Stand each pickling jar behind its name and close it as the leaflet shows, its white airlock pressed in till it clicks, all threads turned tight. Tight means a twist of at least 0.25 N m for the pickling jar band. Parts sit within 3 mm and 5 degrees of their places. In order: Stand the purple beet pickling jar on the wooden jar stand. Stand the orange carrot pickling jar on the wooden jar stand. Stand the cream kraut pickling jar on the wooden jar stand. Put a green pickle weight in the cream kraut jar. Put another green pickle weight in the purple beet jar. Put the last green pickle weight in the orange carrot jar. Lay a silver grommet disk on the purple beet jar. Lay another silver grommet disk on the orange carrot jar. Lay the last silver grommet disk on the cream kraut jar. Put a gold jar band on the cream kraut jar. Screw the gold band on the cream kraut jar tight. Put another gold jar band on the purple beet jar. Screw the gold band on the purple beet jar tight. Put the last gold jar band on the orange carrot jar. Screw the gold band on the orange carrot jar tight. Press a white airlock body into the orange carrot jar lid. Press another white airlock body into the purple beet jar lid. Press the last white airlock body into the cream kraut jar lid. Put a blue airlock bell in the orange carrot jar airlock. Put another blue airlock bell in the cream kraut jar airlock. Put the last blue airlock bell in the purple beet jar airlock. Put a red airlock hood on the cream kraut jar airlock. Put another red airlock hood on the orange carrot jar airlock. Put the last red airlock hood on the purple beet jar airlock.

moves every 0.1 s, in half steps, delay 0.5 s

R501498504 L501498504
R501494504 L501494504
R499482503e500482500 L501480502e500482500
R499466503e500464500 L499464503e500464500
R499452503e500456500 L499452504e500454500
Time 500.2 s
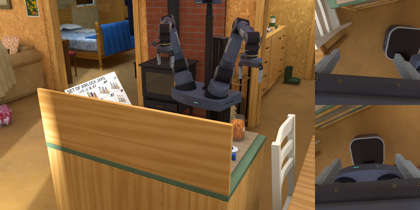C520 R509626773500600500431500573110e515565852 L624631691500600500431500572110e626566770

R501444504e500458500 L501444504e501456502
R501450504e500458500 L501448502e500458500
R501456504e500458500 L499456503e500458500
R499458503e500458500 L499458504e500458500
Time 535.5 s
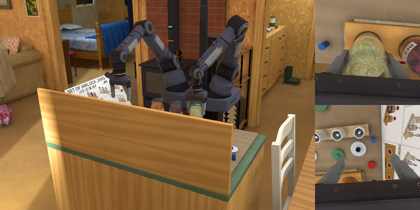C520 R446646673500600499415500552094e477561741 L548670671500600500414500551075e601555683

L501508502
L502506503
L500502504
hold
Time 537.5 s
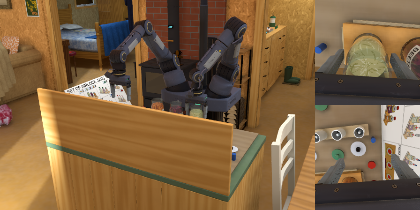C520 R446646673500600499415500552094e477561741 L548675671500600500414500552094e599557680

L501410502
L503414482
L504426451
L508462422
L510500404
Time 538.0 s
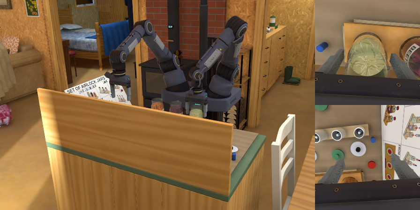C520 R446646673500600499415500552094e477561741 L548671671500600500414500552094e601555682

L512530396
L511540395500500500500
L511542399
L510544400
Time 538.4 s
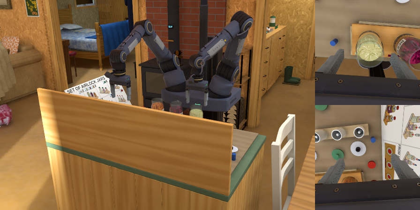C520 R446646673500600499415500552094e477561741 L549653666500600500414500552094e609551690

L511544399
L510544397e485562437
L510542400
L510544397
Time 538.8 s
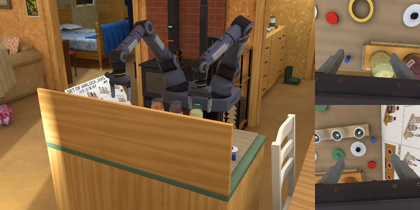C520 R446646673500600499415500552094e477561741 L550657644500600501414500552094e606556681

L511544402
L509544403
L507542420
L505542444
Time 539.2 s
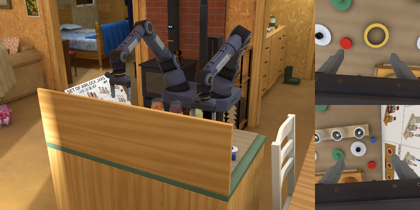C520 R446646673500600499415500552094e477561741 L553666623500600501414500552094e603567668

L502528471
hold
L500500500
hold
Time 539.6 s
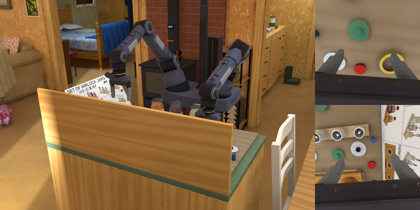C520 R446646673500600499415500552094e477561741 L555676601500600501414499552094e598583657

hold
hold
L500512504500500500460
L500526504500500500460
